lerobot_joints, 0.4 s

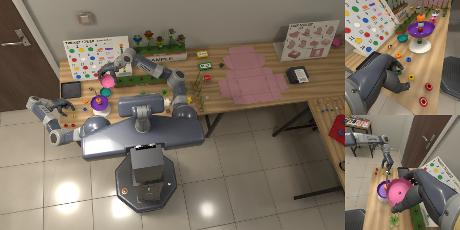R joints 1 78 -64 68 88 -71 5, 468 163 301, -34 17 -93, 46 89 0, 89, tips 15 -9 124, 21 95 125, 4 95 125, -12 89 121, -28 90 109. L joints 69 55 -59 39 86 -96 -74, 412 454 58, -30 -30 -90, -71 70 0, 28, tips 15 -17 125, 15 -77 126, 6 -43 74, -9 -40 66, -21 -40 59. Torso joints 591. Base. Camera -390 35 1685, 38 -15 -91, -17 -98 8
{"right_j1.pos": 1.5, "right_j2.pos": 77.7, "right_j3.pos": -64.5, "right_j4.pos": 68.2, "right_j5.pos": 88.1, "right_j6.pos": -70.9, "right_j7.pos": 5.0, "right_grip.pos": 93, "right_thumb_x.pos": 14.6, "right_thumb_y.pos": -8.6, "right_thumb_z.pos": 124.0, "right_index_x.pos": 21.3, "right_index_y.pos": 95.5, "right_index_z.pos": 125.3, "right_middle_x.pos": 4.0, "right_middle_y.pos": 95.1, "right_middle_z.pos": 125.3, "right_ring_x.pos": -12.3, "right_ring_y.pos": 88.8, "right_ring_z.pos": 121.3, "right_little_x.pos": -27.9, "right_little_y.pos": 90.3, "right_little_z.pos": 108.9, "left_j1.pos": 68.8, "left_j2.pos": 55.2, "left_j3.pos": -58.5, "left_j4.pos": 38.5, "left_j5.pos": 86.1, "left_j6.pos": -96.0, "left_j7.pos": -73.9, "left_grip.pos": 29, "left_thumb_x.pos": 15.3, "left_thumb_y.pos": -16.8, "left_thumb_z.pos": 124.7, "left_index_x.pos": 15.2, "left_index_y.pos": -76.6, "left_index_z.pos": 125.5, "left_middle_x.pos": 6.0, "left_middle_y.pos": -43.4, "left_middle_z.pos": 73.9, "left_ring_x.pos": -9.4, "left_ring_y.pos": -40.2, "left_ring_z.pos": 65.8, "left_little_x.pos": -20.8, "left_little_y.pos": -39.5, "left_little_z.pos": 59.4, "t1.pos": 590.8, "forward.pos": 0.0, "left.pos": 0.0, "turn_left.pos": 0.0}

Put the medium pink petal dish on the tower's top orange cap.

{"right_j1.pos": -7.1, "right_j2.pos": 83.0, "right_j3.pos": -64.2, "right_j4.pos": 58.0, "right_j5.pos": 88.1, "right_j6.pos": -69.3, "right_j7.pos": 7.0, "right_grip.pos": 77, "right_thumb_x.pos": 14.3, "right_thumb_y.pos": 0.4, "right_thumb_z.pos": 126.0, "right_index_x.pos": 21.2, "right_index_y.pos": 89.6, "right_index_z.pos": 125.9, "right_middle_x.pos": 4.0, "right_middle_y.pos": 92.6, "right_middle_z.pos": 125.3, "right_ring_x.pos": -12.2, "right_ring_y.pos": 88.3, "right_ring_z.pos": 121.3, "right_little_x.pos": -27.8, "right_little_y.pos": 90.3, "right_little_z.pos": 109.0, "left_j1.pos": 69.0, "left_j2.pos": 55.1, "left_j3.pos": -58.5, "left_j4.pos": 39.0, "left_j5.pos": 86.1, "left_j6.pos": -96.0, "left_j7.pos": -73.6, "left_grip.pos": 29, "left_thumb_x.pos": 15.3, "left_thumb_y.pos": -16.5, "left_thumb_z.pos": 124.7, "left_index_x.pos": 15.1, "left_index_y.pos": -76.3, "left_index_z.pos": 125.5, "left_middle_x.pos": 6.0, "left_middle_y.pos": -43.9, "left_middle_z.pos": 73.7, "left_ring_x.pos": -9.5, "left_ring_y.pos": -40.2, "left_ring_z.pos": 65.8, "left_little_x.pos": -21.1, "left_little_y.pos": -39.5, "left_little_z.pos": 59.0, "t1.pos": 590.6, "forward.pos": 0.0, "left.pos": 0.0, "turn_left.pos": 0.0}
